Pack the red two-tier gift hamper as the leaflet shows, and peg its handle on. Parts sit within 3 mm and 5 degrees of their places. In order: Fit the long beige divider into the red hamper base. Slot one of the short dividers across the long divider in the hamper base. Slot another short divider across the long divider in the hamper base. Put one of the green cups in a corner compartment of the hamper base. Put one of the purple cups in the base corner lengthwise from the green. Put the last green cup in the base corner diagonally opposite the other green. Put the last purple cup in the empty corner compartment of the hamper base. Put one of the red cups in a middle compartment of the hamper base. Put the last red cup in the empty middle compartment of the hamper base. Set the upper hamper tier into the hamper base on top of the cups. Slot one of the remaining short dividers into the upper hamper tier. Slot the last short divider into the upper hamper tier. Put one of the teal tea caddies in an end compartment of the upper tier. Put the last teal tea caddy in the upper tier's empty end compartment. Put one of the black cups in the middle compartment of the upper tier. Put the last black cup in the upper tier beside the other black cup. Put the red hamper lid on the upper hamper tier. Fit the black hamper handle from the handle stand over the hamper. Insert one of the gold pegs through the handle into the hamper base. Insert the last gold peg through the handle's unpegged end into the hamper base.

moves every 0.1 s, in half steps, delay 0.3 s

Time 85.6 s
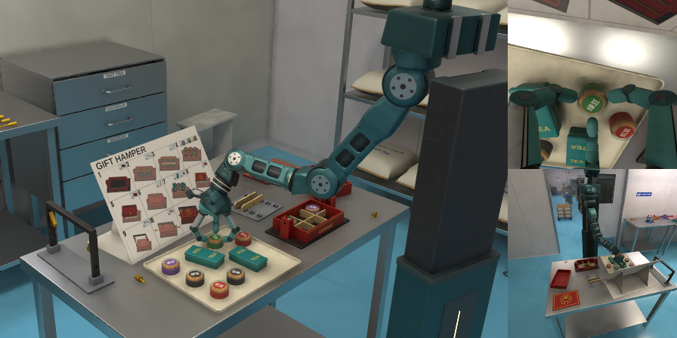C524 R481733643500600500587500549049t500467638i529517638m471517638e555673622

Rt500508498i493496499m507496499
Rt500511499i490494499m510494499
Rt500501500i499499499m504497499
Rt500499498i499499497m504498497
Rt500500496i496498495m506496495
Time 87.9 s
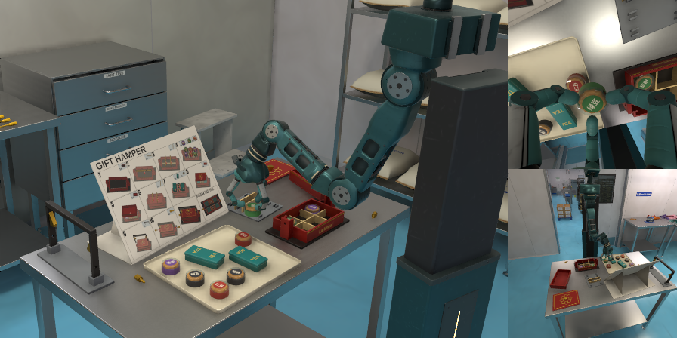C524 R511712657507600500600493497043t500470636i526515636m475514636e572680619

R609494551514550496500i497496498
R605500552511546495500i497496498
R603504553509542494500i497496498m504497498
R594506549506536492500i497496498m504497498
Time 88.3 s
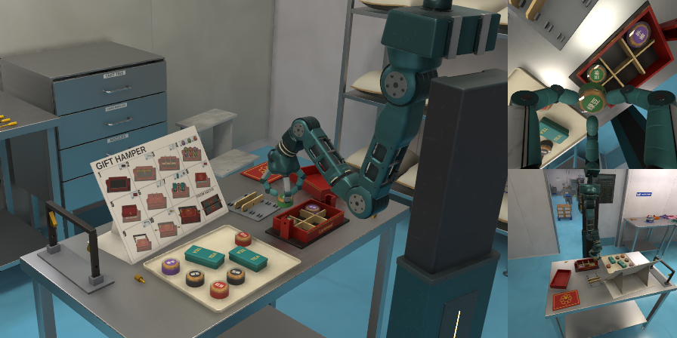C524 R535709667510599505588493453043t500470636i526515636m475514636e583684614

R582508542504530493500i497496498m504497498
R563514533503522495500i497496498m503497498
R543518522501516496500i497496498m503497498
R523518510501508498500i497495498m503497498
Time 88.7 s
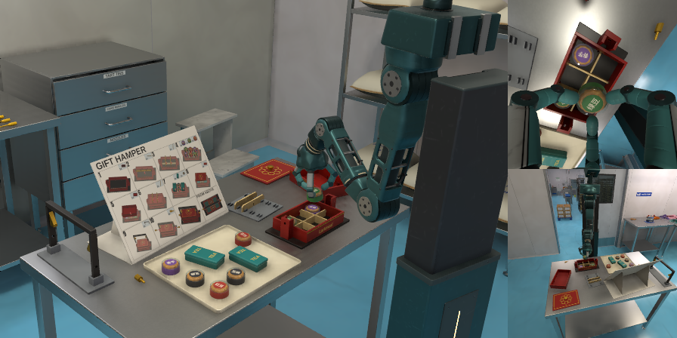C524 R558709678515599507569495428043t500470636i526515636m475514636e589684612

R507518504i497495498m503497498
R500512500t500503498i497495498m503497498
Ri497495498m503497498
Ri497495498m503497498
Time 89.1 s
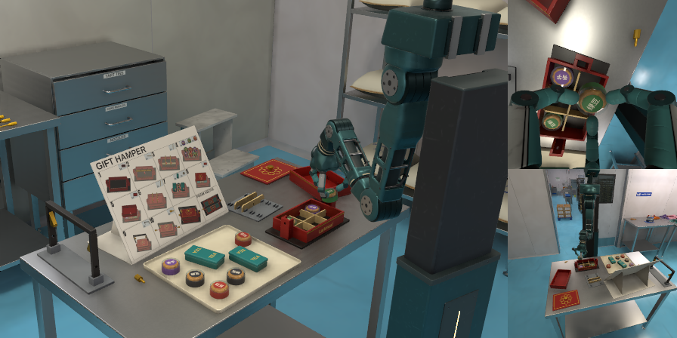C524 R568713683518598505559494419043t500470636i526515636m475514636e591685611

Ri497495498m503497498
Ri497495498m503497498
Ri497495498m503497498
Ri497495497m503497498
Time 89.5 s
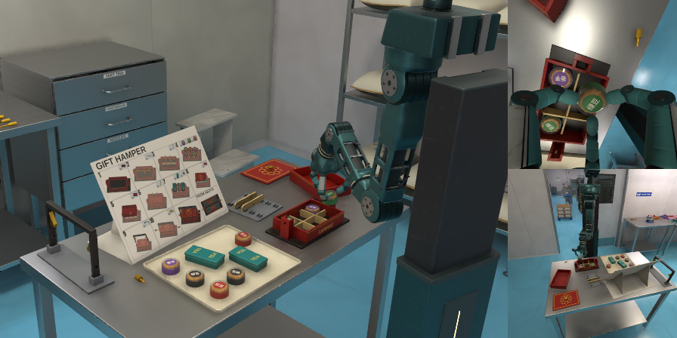C524 R568714683518598506559494419043t500470636i526515636m475514636e591685610

Ri497495497m503497498
Ri497495497m503497498
Ri497495498m503497498
R500502500i497495498m503497498
R500516500i497495498m503497498
R502532499i497495498m503497498
